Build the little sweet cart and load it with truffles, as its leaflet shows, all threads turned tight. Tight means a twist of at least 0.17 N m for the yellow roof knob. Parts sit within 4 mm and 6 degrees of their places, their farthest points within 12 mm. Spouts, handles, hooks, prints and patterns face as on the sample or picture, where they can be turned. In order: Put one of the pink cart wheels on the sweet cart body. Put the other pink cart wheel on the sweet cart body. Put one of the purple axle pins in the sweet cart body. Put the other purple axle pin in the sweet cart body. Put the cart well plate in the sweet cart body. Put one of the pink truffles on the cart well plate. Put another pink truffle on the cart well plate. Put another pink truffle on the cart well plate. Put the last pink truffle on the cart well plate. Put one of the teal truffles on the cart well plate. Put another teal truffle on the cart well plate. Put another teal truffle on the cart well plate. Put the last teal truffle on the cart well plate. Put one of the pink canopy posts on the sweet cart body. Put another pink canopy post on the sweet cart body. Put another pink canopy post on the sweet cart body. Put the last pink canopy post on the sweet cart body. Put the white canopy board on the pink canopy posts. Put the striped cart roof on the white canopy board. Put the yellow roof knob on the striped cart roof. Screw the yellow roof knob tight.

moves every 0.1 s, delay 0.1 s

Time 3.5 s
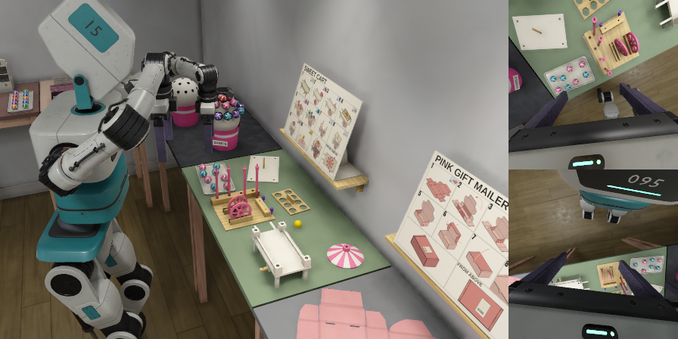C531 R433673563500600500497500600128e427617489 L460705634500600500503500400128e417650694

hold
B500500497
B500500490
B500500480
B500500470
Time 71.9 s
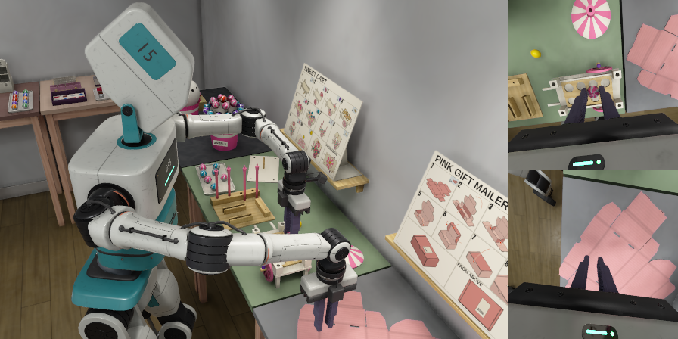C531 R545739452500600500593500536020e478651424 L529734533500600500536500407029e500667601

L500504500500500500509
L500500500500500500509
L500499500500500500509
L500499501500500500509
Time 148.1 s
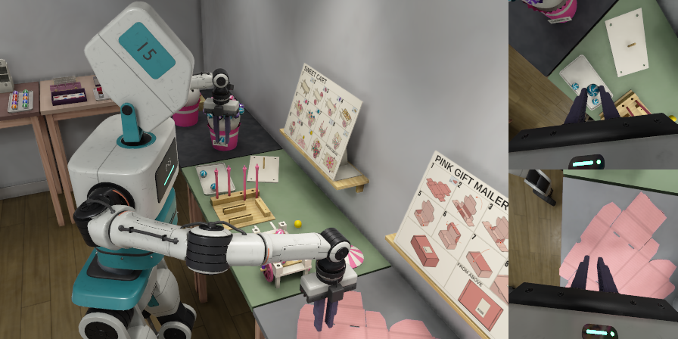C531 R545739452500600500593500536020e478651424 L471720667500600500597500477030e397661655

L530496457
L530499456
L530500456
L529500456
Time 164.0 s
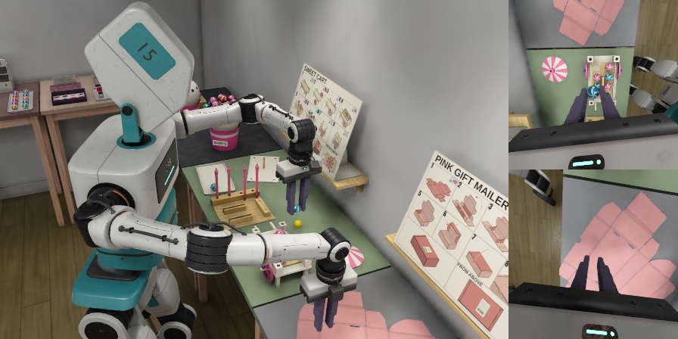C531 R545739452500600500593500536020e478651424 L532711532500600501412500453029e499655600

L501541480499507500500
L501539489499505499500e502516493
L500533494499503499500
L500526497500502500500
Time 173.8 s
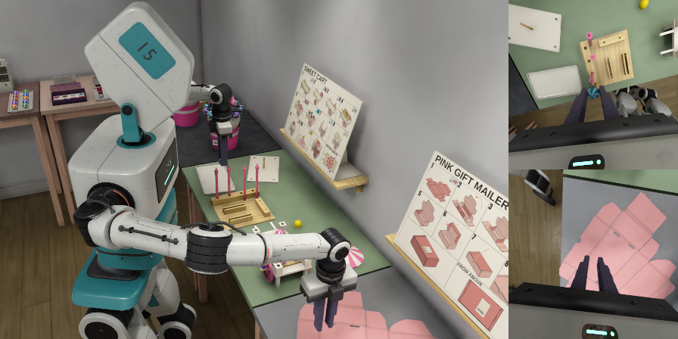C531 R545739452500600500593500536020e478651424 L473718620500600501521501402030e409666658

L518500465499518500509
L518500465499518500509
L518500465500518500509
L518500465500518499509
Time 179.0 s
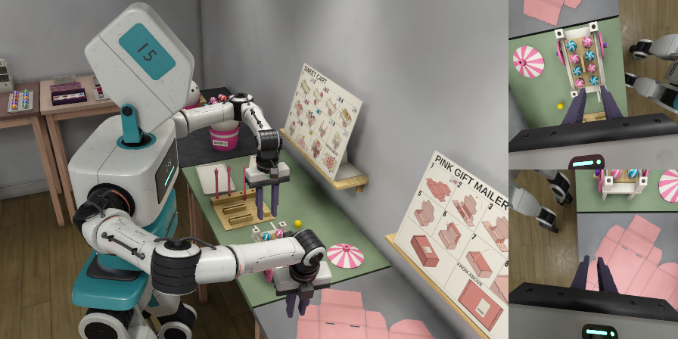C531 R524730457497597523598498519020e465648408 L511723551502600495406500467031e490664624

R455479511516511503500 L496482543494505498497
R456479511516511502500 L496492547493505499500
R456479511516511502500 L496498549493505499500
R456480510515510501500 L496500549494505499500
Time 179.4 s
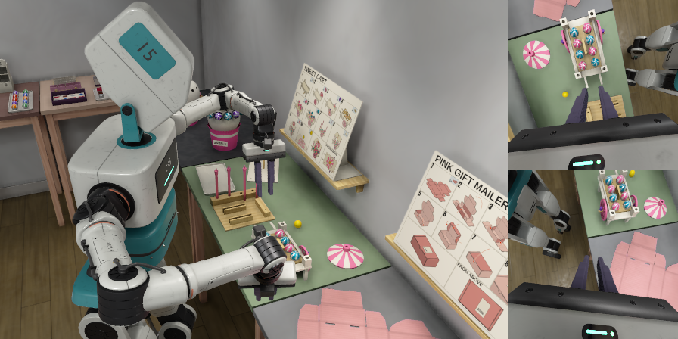C531 R505721462501589546600498501020e444650393 L510716570504599484404499474026e473663643

R458481510515510500500 L496500548494505498500
R467484508512508500500 L496500549493505498500
R477489505509505501500 L496499549493505499500
R489495503505503501500 L496500549493505499500
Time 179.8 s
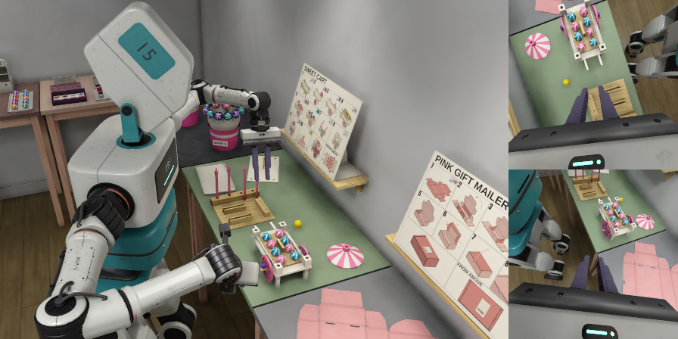C531 R488713466509578562599499487020e420659385 L508716592505596473402500481026e450664656

R497499501 L497500549493505499500
L496500549494505499500
L496499549494505499500
L495500549493505499500
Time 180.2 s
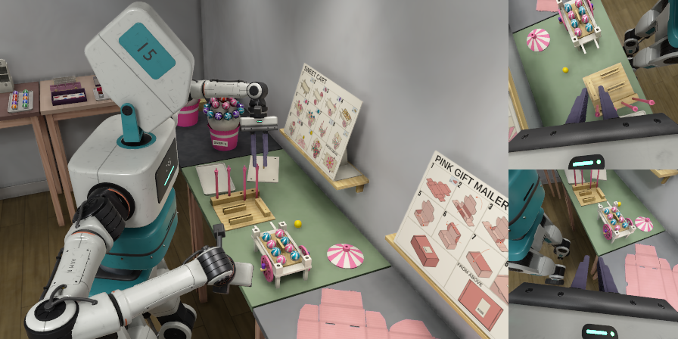C531 R487713467510576564599500485020e416661385 L506716613504592462401500489026e433663659

L495503547493505499500
L496515538494504499500
L497527527495504499500
L499527512497503500500
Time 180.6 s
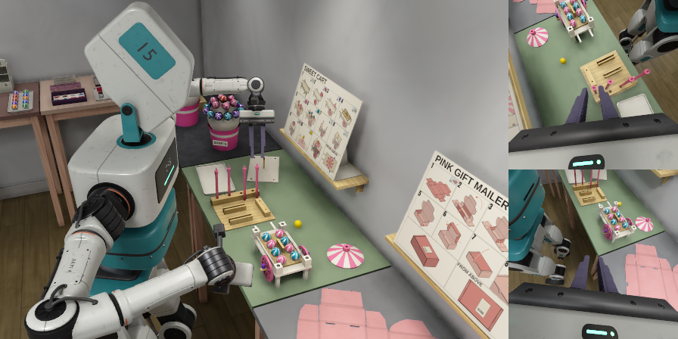C531 R487713467510576564599500485020e416661385 L504720632502587452400500495026e428662660

L500521499499501500500
L500512496
hold
hold
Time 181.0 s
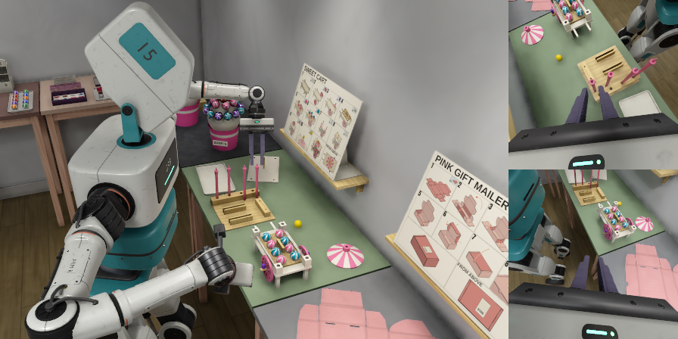C531 R487713466510576564599500485020e416661385 L504727633502586450400500497026e428663660

hold
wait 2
L500505497
L501512493
L501518489
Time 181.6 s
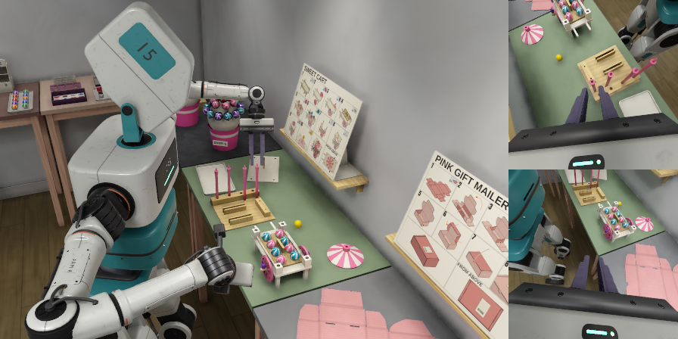C531 R487713467510576564599500485020e416661385 L504728633502587450400500497026e428662660

L500520487
L500517490
L500512493
L500506496
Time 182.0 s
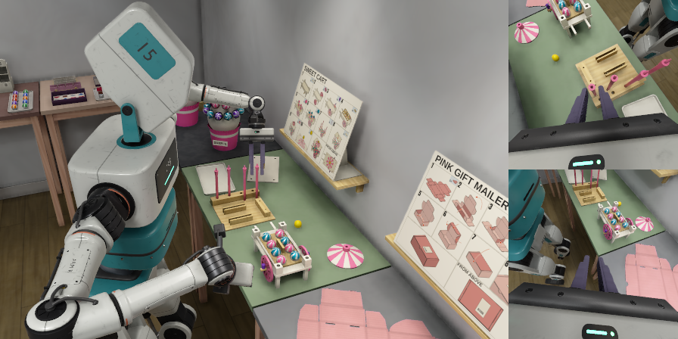C531 R487713467510576564599500485020e416661385 L504736628502587450400500497026e429663660

L500502499
hold
L500500500500500500474
hold
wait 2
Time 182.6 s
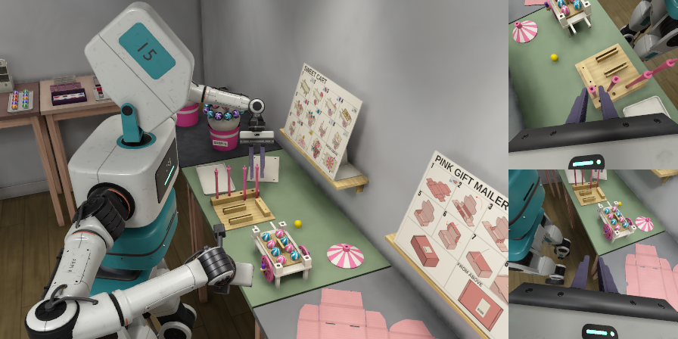C531 R487713467510576564599500485020e416661385 L504738627502587450400500497026e430663660

hold
hold
L500499500
L500494500
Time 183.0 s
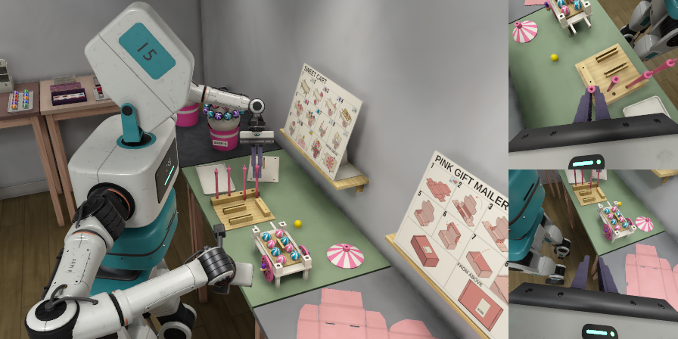C531 R487713467510576564599500485020e416661385 L504738627502587450400500497008e430663660

L500488501
L500482501
L500475499e497502501
L502465493e499502501
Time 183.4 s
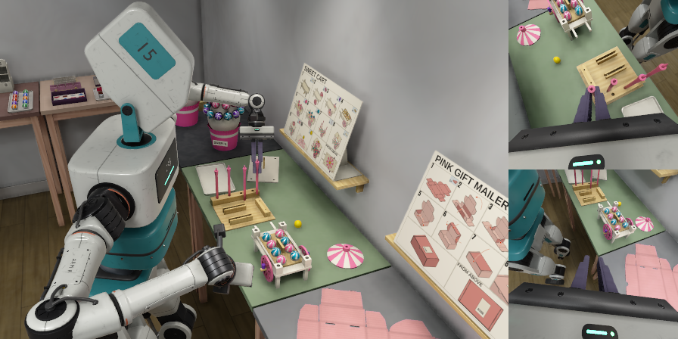C531 R487713467510576564599500485020e416661385 L504731627502587450400500497008e429663660

L505459484e504501501
R500500500 L511467469
L515480456
L517490450
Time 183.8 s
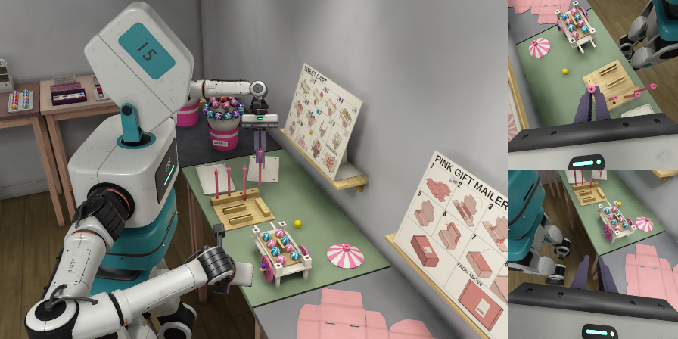C531 R487713467510576564599500485020e416661385 L508717617502587450400500497008e431663660

L518495448
L518497447
L518497447
L519496448e537500489
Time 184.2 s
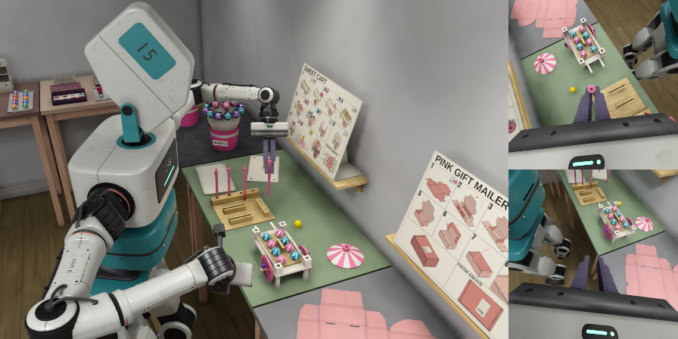C531 R487713467510576564599500485020e416661385 L515714594501587450400500497008e444665657

L518496448e538499486
L518497448e540499482
L518497448e539500479
L518496448e539499475
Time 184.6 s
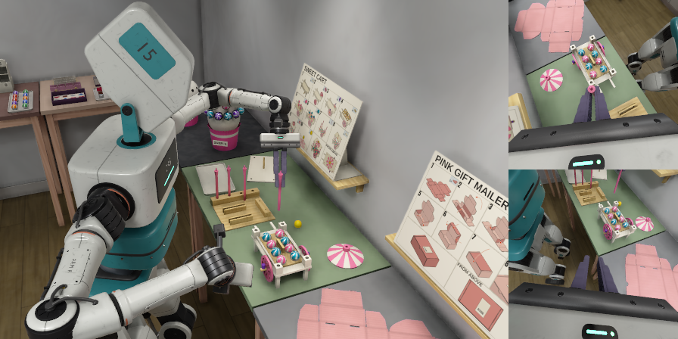C531 R487713467510576564599500485020e416661385 L523713570501587450400500497008e461665650

L519496448e538499472
L518497448e537498468
L518497449e534496466
L518496449
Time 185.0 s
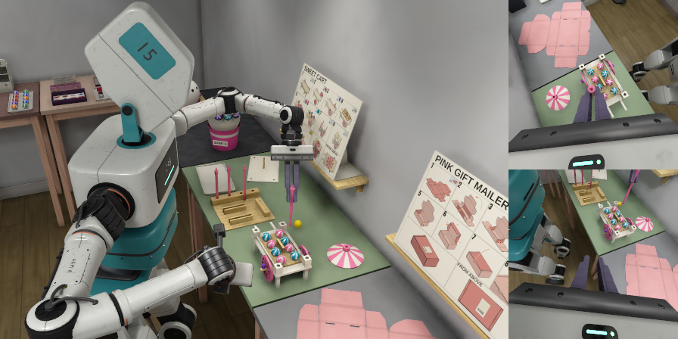C531 R487713467510576564599500485020e416661385 L531711547501587450400499497008e479664638

L518496448
L518497449
L517499453
L511507469
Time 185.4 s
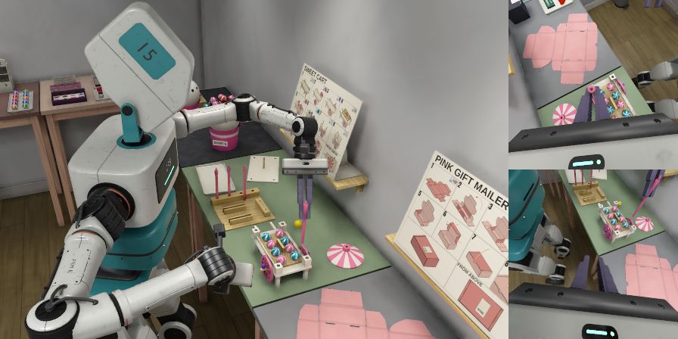C531 R487713467510576564599500485020e416661385 L539710524501587450400499497008e493663619

L505515487
L502512497e501503499
hold
hold
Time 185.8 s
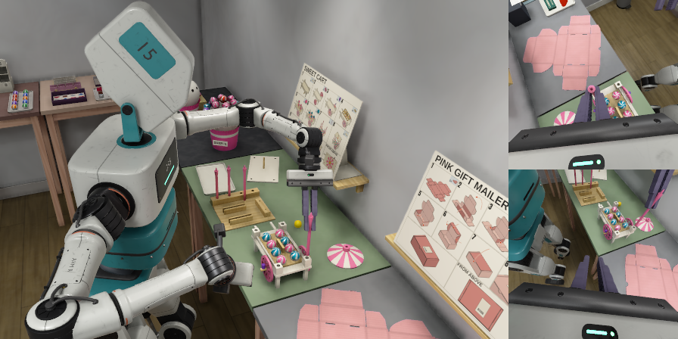C531 R487713467510576564599500485020e416660385 L541714518502587450400500497008e496664612

hold
L500503501
L499506500
L499509500
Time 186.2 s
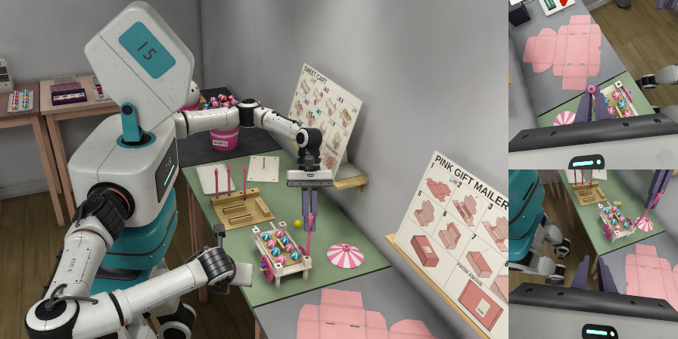C531 R487713467510576564599500485020e416660385 L541715518502587450400500497008e496664612

L500510500
L500512500
L500513499
L500511499
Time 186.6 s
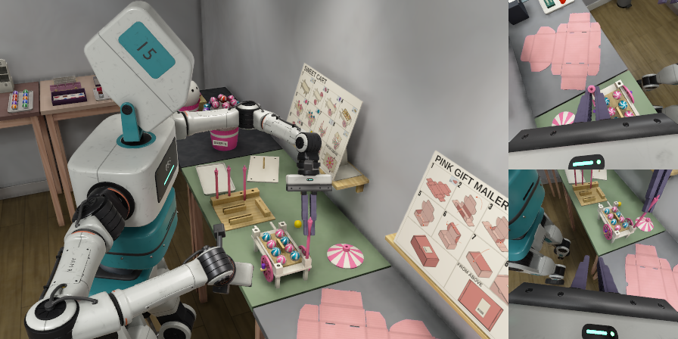C531 R487713467510576564599500485020e416660385 L541719518502586450400500497008e496666612

hold
hold
hold
L500512499
L500517499
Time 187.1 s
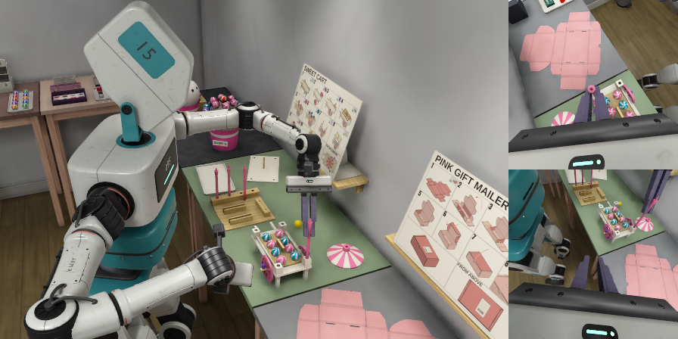C531 R487713467510576564599500485020e416660385 L541719518502586450400500497008e496667612

L500519499
L500518499
hold
L500510499
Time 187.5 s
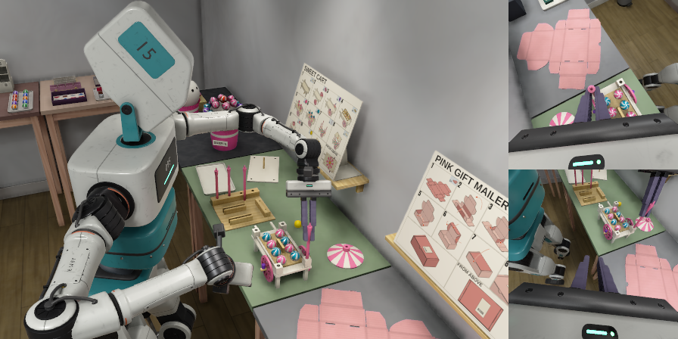C531 R487713467510576564599500485020e416660385 L541724518502586450400500497008e496669612

hold
hold
L499505502
L499501503501500500514
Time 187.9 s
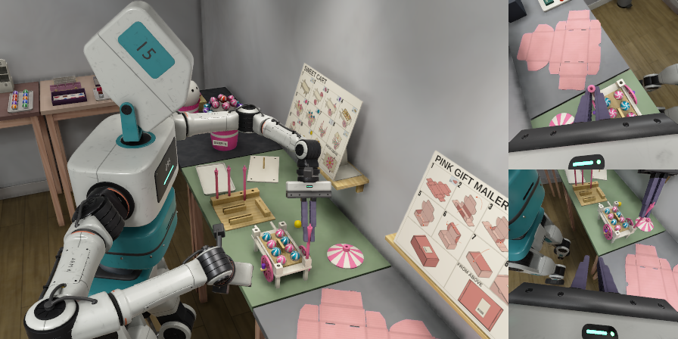C531 R486713467510576564599500485020e416660385 L541724517502586449400500497008e496669612

L500500502
hold
hold
hold
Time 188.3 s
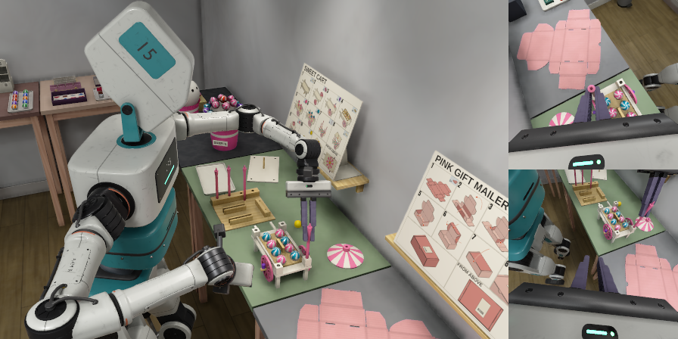C531 R487713467510576564599500485020e416660385 L541724518502586449400500497018e496669613

hold
L500499501
L500495503
L500489506
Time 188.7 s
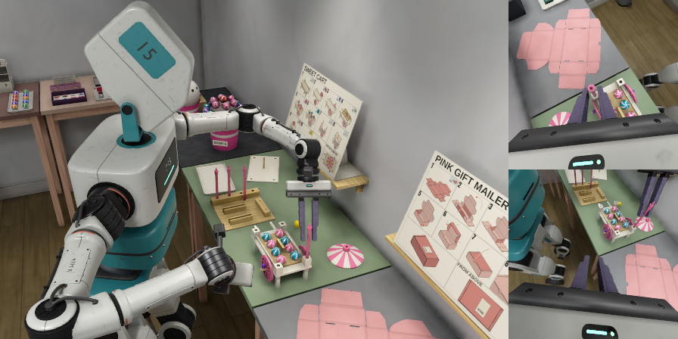C531 R487713467510576564599500485020e416660385 L541723518502586450400500497022e496669613

L499483510e498488507
L498480515500501500504
L493482526500503500500
L488487538499504501500
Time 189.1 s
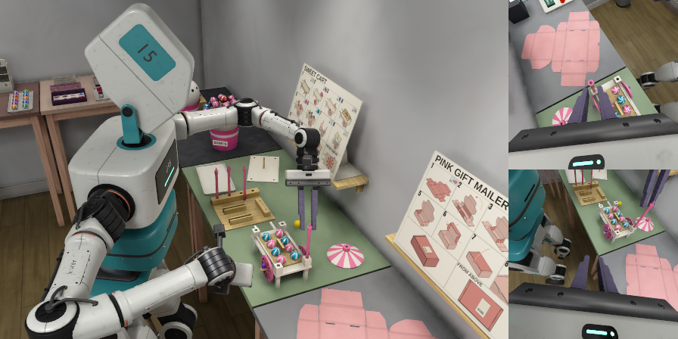C531 R487713466509576564599500485020e416661385 L540716524501586450400501498022e494665616

L483494547498506501500
L480501550498507500500
L479503551498507500500e470503536
L479503551499507501500e470499532
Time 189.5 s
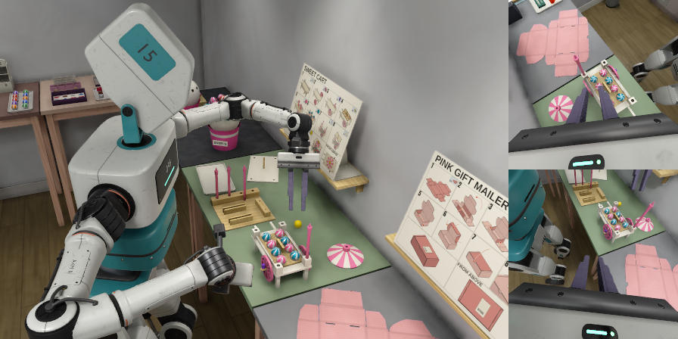C531 R487713467509576564599500485020e416661385 L533714545497585447400501507026e484667631

Re500499500 L479503551499507501500
L479503550498507501500
L480503551498507501500
L479504551499507501500
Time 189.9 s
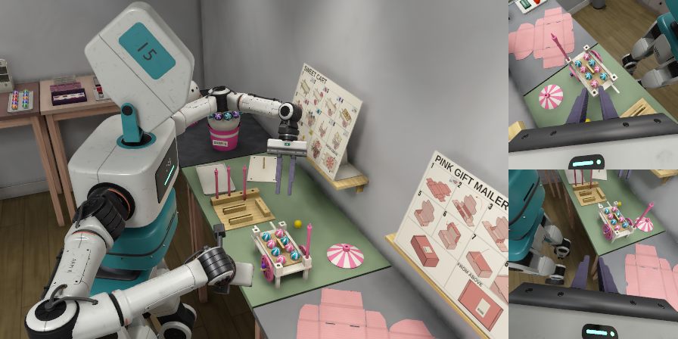C531 R487713467510576564599500485020e416661385 L523715568491583446401500517026e470666645

L479503551499508501500
L480503551499508501500
L480503551499507501500
L479503551499507501500
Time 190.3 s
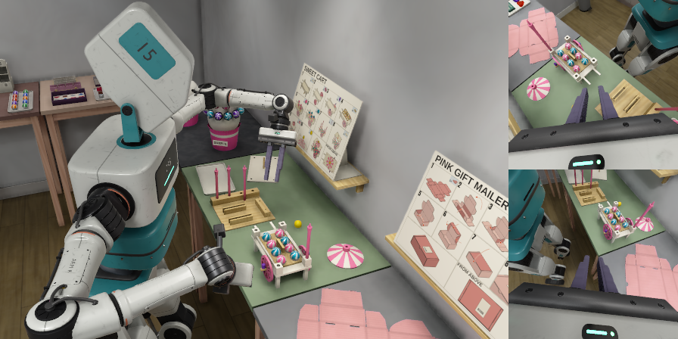C531 R487713467510576564599500485020e416661385 L514716590484582445404500528026e456667653

L479503551499507501500
L480503551499507501500
L480503551498507501500
L480504550498507501500
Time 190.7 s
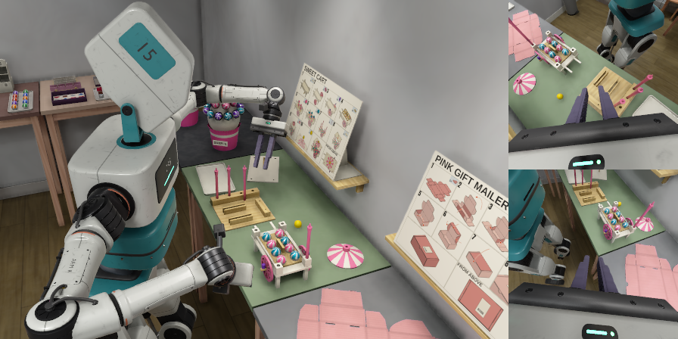C531 R487713467510576564599500485020e416661385 L505718613478580445407500538026e446666657

L480512545499507501500
L481520536500507501500
L486524518
L493521501500502500500
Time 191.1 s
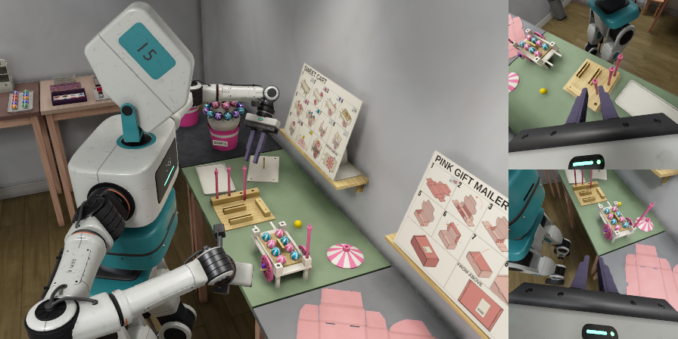C531 R487713467510576564599500485020e416661385 L497724631471579445411500547026e442666658

L497512496
L499504498
hold
hold
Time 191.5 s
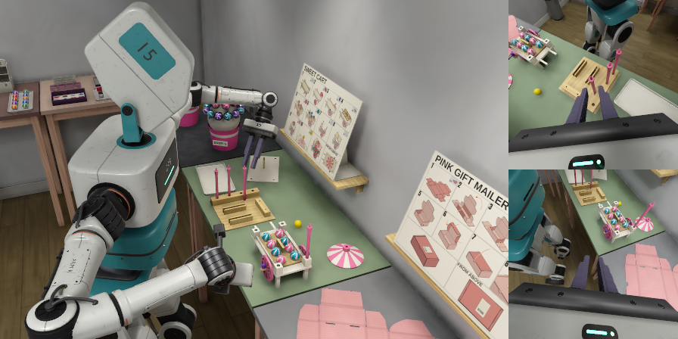C531 R487713467510576564599500485020e416661385 L495728630471579446412500548026e441666658

L498505496
L496510491
L494515488
L492519487
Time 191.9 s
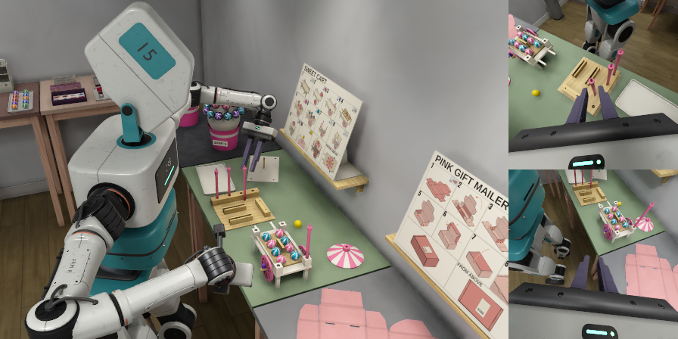C531 R487713467510576564599500485020e416661385 L494731628471579446412500548026e440666658

L493516488
L496511492
L498506496
hold
